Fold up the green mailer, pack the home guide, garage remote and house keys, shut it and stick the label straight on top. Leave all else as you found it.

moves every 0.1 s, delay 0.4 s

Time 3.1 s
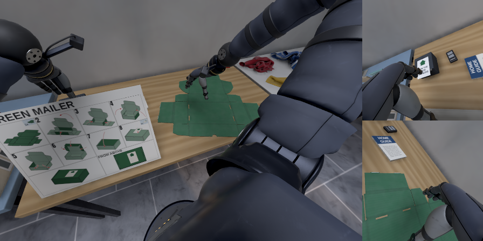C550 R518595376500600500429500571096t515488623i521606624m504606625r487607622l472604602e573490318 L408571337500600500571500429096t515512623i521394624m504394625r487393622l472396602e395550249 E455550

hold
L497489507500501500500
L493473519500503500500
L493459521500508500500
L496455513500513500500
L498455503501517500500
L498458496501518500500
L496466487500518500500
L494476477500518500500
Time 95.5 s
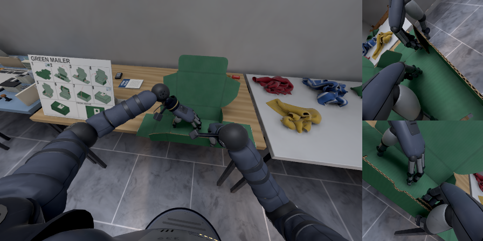C549 R533620327500600500506500600013t515535623i521569625m504559625r488561622l473563609e580623264 L507626350504600506403502522096t515511622i521394624m504394625r488393621l472396602e418589313 E508549

R517501501t500496500i500504500m500504500r500505500l500505500
R522501501t499496500i500505500m500504500r500506500l500506500 Lm500501501
R524502501t499483500i500513500m500515500r500513500l500513500 Lm500501502
R528502500t500482501i500518500m500515500l500515500
R531501499500499500500i500513500m500514500r500511500
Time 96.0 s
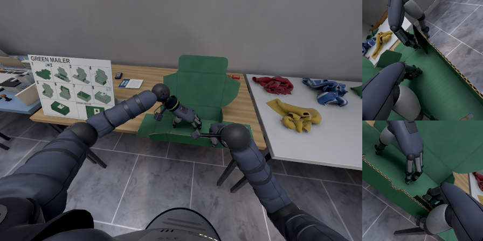C549 R535620327500600500506500600016t516534623i521570625m504561625r488562622l473564610e582623263 L507626350503600506402502522096t515511622i521394624m504393625r488393621l472396602e418589313 E508549

R531499498503494501500i500503500r500507500
R530497497506488501500t500498500i500496500 Lm501501501
R528495496507485500500i500493500
R526495495507485501500i500494500
R525496492507484502500
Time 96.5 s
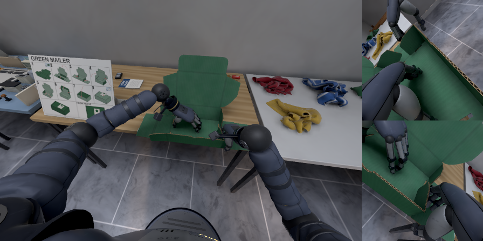C549 R549620326500600500505500600052t515516624i521588625m504577625r487576622l472581610e591622257 L507626350504600506403502522096t515511622i521394624m504394625r488393621l472396602e418589313 E508549

R524497490507484502500
R522497488506484502500
R520498487506485502500
R519498486505485503500
R519498485505484503500
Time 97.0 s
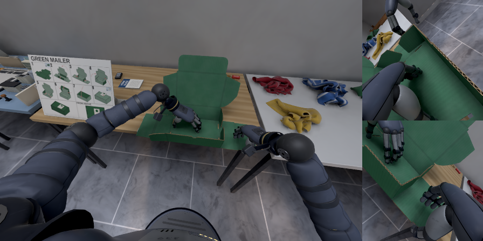C549 R564617323496599512480487597052t515514624i521581625m504580625r487581622l472582610e609616238 L507626350504600506403502522096t515511622i521394624m504394625r488393621l472396602e418589313 E508549

R519498486505484503500
R518499486505484503500
R519499485505484503500
R518498486504485503500
R511499492502490502500
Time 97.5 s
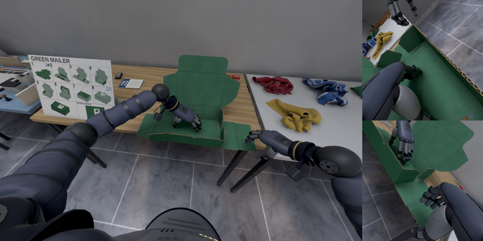C549 R574615315487597521454475585052t515514624i521581625m504580625r487581622l472582610e619605218 L507626350504600506403502522096t515511622i521394624m504394625r488393621l472396602e418589313 E508549

hold
hold
hold
R499501502500500500500
hold
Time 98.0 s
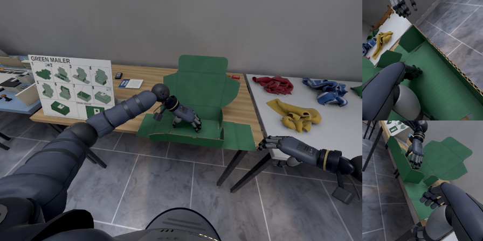C549 R583613308476594525435466568052t515514624i521581625m504580625r487581622l472582610e620601207 L507626350504600506403502522096t515511622i521394624m504394625r488393621l472396602e418589313 E508549

R500501502
hold
hold
Lm501500500
hold
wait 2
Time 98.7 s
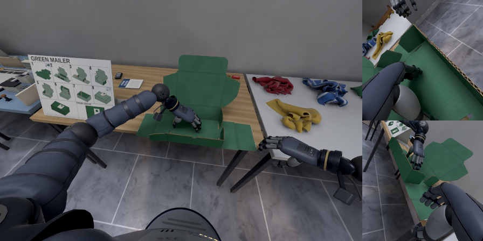C549 R583613307476594525435465568052t515514624i521581625m504580625r487581622l472582610e620601207 L507626350504600506403502522096t515511622i521394624m504394625r488393621l472396602e418589313 E508549

hold
hold
Lm501501501
hold
hold
Lm501501502
hold
hold
Lm500501501
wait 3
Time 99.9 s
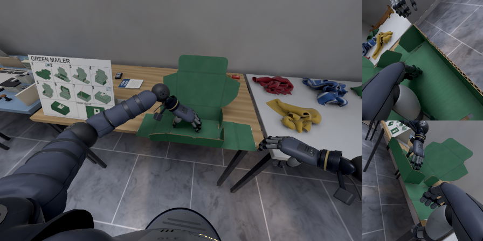C549 R583613307476594525435465568052t515514624i521581625m504580625r487581622l472582610e620601207 L507626350504600506403502522096t515511622i521394624m504394625r488393621l472396602e418589313 E508549

hold
hold
hold
hold
Lm501501501
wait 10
R500507496502502502500 L496516497
R500513491504504504500 L496516494
R499515487505505504500 L496516492
R499514487505505504500 L496516491
R500514487505505504500 L496516490m504501501
R500515487505504504500 L496516490
R499515487505504504500
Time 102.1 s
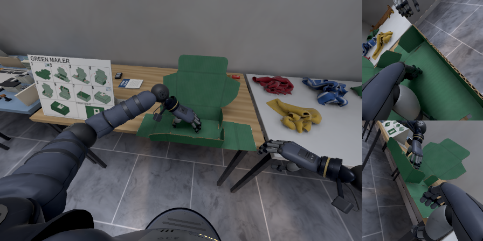C549 R583616305474592530439460569052t515514624i521581625m504580625r487581622l472582610e615604202 L506626349504600506402502522096t513511622i521394624m502393625r488393621l472396602e417589312 E508549

R499514488505504504500 L497516494t511498501m505502501
R500509492503503503500
R500504498 Lt512498501m504503501
Lt513498501m504504501
hold
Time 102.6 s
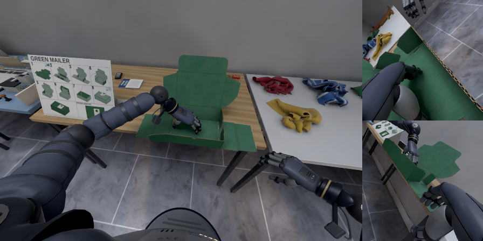C549 R582623297470586541448449569052t515514624i521581625m504580625r487581622l472582610e599610189 L506626347504600507403503522096t508511622i521394624m503392625r488393621l472396602e415590311 E508549

Lt514498501
R500500501
R500499501 Lm502505502
Lt515497502m501505502
Lm501506502
hold
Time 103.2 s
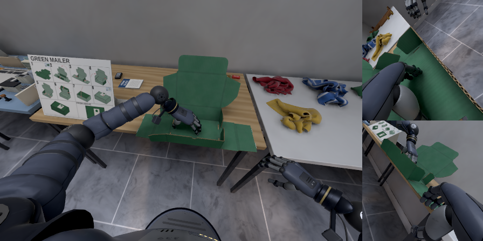C549 R582625296469585543451447569052t515514624i521581625m504580625r487581622l472582610e594611185 L506626347504600507403503523096t507511621i521394624m505392625r488393621l472396602e415590311 E508549

Lt515497502
R499500501 Lm501505502
Lt515497501
Lm501505502
hold
Lt513497501
Lm500506502
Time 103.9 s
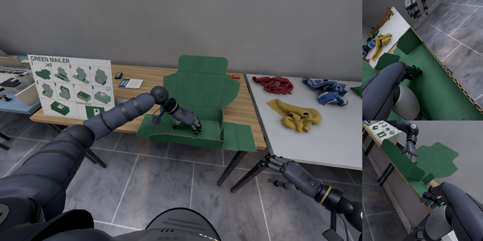C549 R582625296469585543451447569052t515514624i521581625m504580625r487581622l472582610e594611185 L506626347505600506403503523096t509512622i521394624m505393625r488393621l472396602e415590311 E508549

Lt512497501
Lm500507502
hold
hold
hold
hold
hold
Lm501508502
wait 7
Lm501509501
hold
hold
Lm501509502
hold
hold
hold
hold
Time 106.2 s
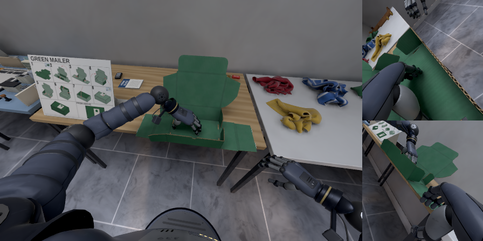C549 R582625296469585543451447569052t515514624i521581625m504580625r487581622l472582610e594611185 L506626346504600506403503523096t510512622i521394624m504393625r488393621l472396602e416590311 E508549

Lm501509503
hold
Lm501510503
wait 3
R498518505503502502500
R496535508506504503500
R495543510506505504500
R495541511506506504500
R493536518505506504500 Lm501510502
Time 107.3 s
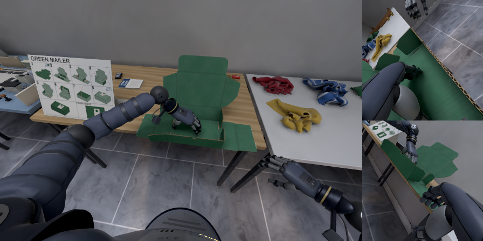C549 R582625296469584544451446569052t515514624i521581625m504580625r487581622l472582610e594611186 L506626346505600506403503523096t511512622i521394624m504393625r488393621l472396602e415590311 E508549

R490529526504506505500
R489516534502505504500
R491504536500504503500
R499492524501499500500
R508485508502493497500 Lm501510501
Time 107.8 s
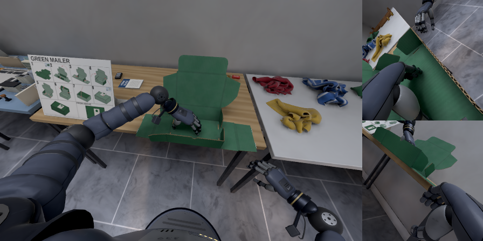C549 R579645303467576556463435567052t515514624i521581625m504580625r487581622l472582610e578620189 L506626347505600506403503523096t511512622i521394624m504393626r488393621l472396602e415590311 E508549

R511481500502489496500
R510480500502487496500
R507483502502485497500
R506485503502484498500
R505487503500483499500 Lm501510502
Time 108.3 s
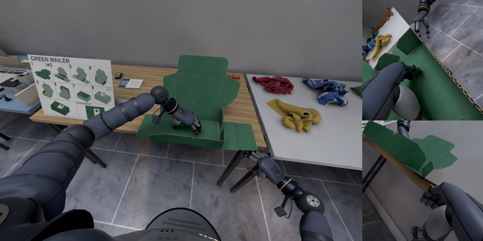C549 R578643314465574557461433563052t515514624i521581625m504580625r487581622l472582610e580625199 L506626346505600506403503523096t511513622i521394624m504393625r488393621l472396602e415590311 E508549

R505487504499482499500
R504483506498482499500
R503479507497483498500t500498500i500502500m499503500r500502500l500503500
R501476510494485496500
R499474514492487495500t500498500m499504500 Lm501510503
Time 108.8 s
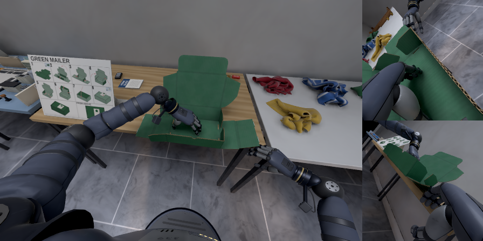C549 R581635314453575547442434548051t515514624i521581625m504580625r487581622l472582610e594622208 L506626346504600506403503523096t511513622i521394624m504394625r488393621l472396602e415590311 E508549

R496473518493490493500
R494474520495491492500
R491475520496490491500m500502500 Lt511496501
R489475519496489490500t500501500r500498500l500497500
R486476518496488490500t500506500i500497500m500499500
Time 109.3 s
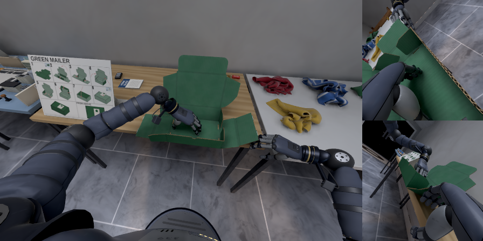C549 R582623318447581526427441535055t515512624i521582625m504582625r487582622l472585610e610615224 L506626346505600506403503523096t511513622i521394624m504393625r488393621l472396602e415590311 E508549

R483477518497489489500t501513499i500493500m500496500
R480479518497491489500t501519497i500490499m501494499
R478481518498493490500t500497500i500500501m500498500
R477483518498495492500t499490501i500504501
R475485517499497493500m500502501
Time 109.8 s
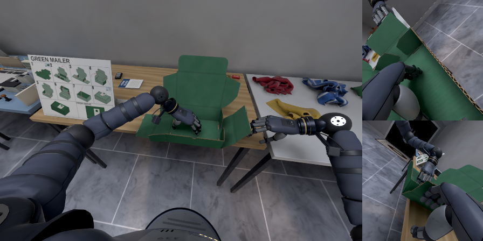C549 R577610327459591510412458522052t515515624i521581625m504583625r487581622l472582610e618605246 L506626346505600506403503523096t511512621i521394624m504393625r488393621l472396602e415590311 E508549

R473490515499499495500m500502501
R472495514500500496500
R471500512500500497500m500502500 Lm502511501
R471504511499500496500
R474510508499500492500
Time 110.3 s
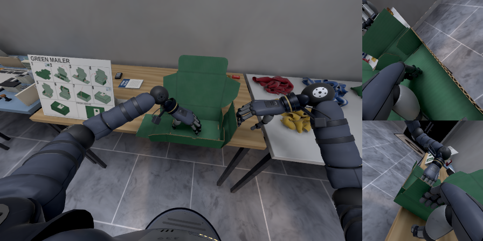C549 R565600335474597504404474514050t515514624i521580626m504579625r487581622l472582610e615598266 L506626346505600506403503523096t511512621i521394624m504393626r488393621l472396602e415590311 E508549

R479514506498500489500
R491512503498500491500
R503509501499500495500
R510508499 Lm501510502
R510508499m500499500
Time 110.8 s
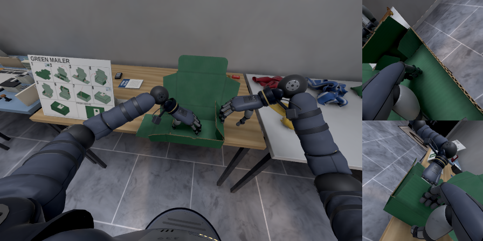C549 R551602340485599503402484514051t515513624i521579626m504580625r487581622l472582610e609597276 L506626347504600506403503523096t511513621i521394624m504393625r488393621l472396602e415590311 E508549

R506509500i501502500 Lm501508503
R502511502 Lm501506503
R501513502499500499500 Lt512496502
R500514501i500504500 Lm501505502
R500513501i500505500m499503501 Lm501504502
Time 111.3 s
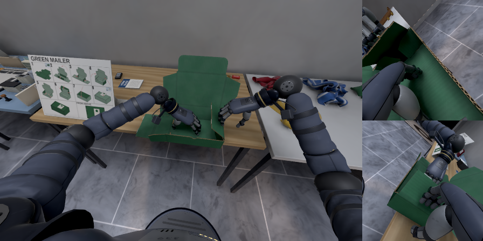C549 R553605340490600502401490514051t515513624i521579625m504580625r487581622l472582610e609597276 L506626347505600506403503523096t511512621i521394624m504397625r488393621l472396602e415590311 E508549

Ri500506500 Lm501502501
Ri500506501m500504501 Lt510496501
Ri500506501m500504501 Lm501501501
Rm500504501 Lm502500501
Ri500506501m500504501 Lt508496501m502500501
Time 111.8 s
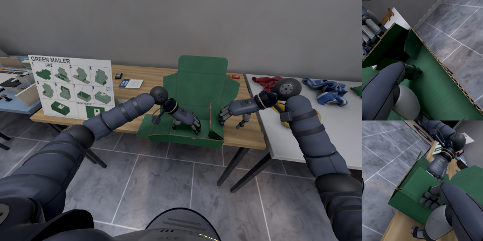C549 R553607340490599502402489514050t515513624i521578624m504578625r487581622l472582610e609598276 L506626347505600506403504523096t513513622i521394624m504398626r488393621l472396602e415590311 E508549

Lm502499501
Rm500504501
Ri500506501m500504501 Lt507497501m502498501
hold
Ri500502501m500501501 Lm501498501
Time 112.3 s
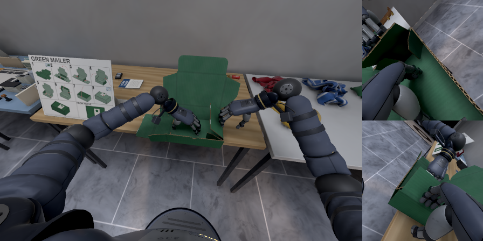C549 R553607340489599502402489514051t515513624i521579625m504579625r487581622l472582610e609598275 L506626347505600506403503523096t514512622i521394624m504397626r488393621l472396602e415590311 E508549

Ri500501501m500499500 Lm501497501
Ri500499501m500497499
Lm502496500
Ri500498500 Lt507497500
Ri500497500 Lt506497500m502495500
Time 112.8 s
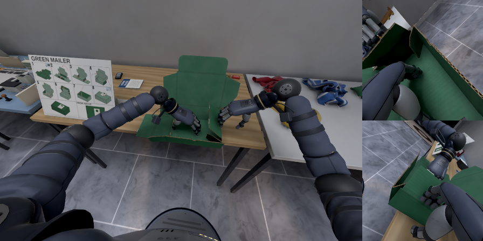C549 R553607340489599502402489514055t515513624i521584626m504583626r487581622l472582610e609598275 L506626347505600506403503522096t513512622i521394624m504396626r488393621l472396602e415590311 E508549

Ri500496500
Ri501496500 Lm501495500
Ri501495500 Lt506498501
hold
Ri500494500
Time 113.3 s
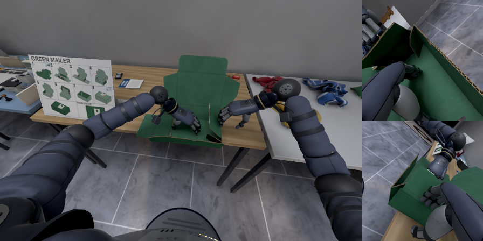C549 R553607340489599502402489514054t515513624i521584626m504580625r487581622l472582610e609598275 L506626347504600506403503522096t513511622i521394624m504395625r488393621l472396602e415590311 E508549

Lm502495500
Ri500494499
Ri500494499
Ri501494500 Lm501496500
Ri501494500
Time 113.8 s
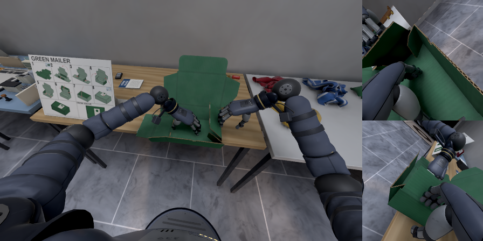C549 R553607340489599502402489514053t515513624i521583626m504580625r487581622l472582610e609598275 L506626347504600506403503522096t513511622i521394624m504394625r488393621l472396602e415590311 E508549

Lm500498500
L498516499
hold
Ri500494501 Lm500499501
Rm500501501 Lm500500501
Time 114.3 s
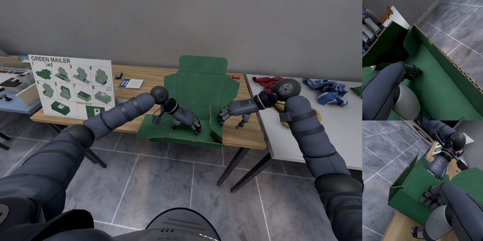C549 R553607340489599502402489514052t515513624i521581625m504580625r487581622l472582610e609598275 L506626347504600506403502522096t513511622i521394624m505392625r488393621l472396602e416590311 E508549

hold
Ri500494500 Lm500501501
hold
hold
Rm500501500 Lm500502501
hold
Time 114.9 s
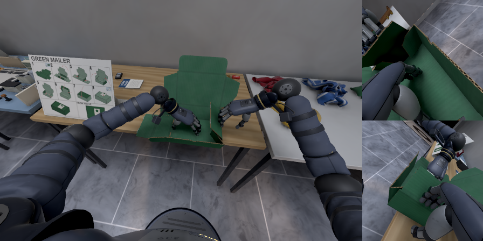C549 R553606340489599502402489514052t515513624i521580626m504580626r487581622l472582610e609598276 L506626347504600506403502523096t513511622i521394624m504392625r488393621l472396602e416590312 E508549

hold
Lm500503501
hold
hold
Rm500501499 Lm500504502
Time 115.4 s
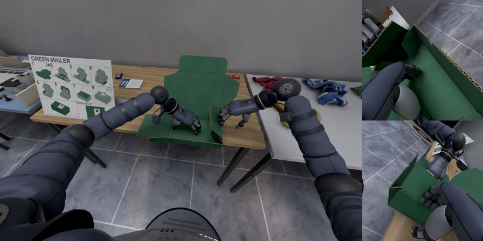C549 R553606340489599502402489514052t515513624i521580626m504580626r487581622l472582610e609598276 L506626346504600506403502523096t513511622i521394624m504392625r488393621l472396602e416590312 E508549

Ri500495499
hold
Rm500502500
Rm500502501 Lm499505501
hold
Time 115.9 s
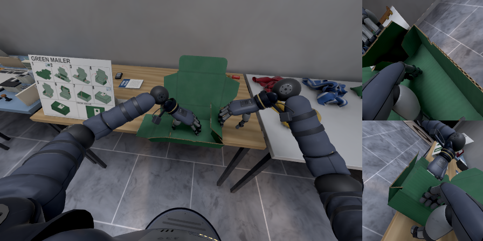C549 R553606340489599502402489514051t515513624i521580626m504580625r487581622l472582610e609598276 L506626346504600506403502523096t513511622i521394624m504392625r488393621l472396602e416590312 E508549

hold
Lt507497501m500505501
Ri500494500
Ri500494501 Lm500506502
hold
Rm500501501
hold
Lm500506502
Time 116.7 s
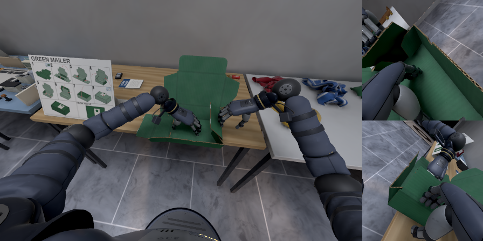C549 R553607340489599502402489514052t515513624i521580625m504580625r487581622l472582610e609598276 L506626346504600506403502523096t512512622i521394624m504393625r488393621l472396602e416590312 E508549

hold
Lm500507502
hold
Ri501495499 Lt508497501
Lm501507502
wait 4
Lm500507501
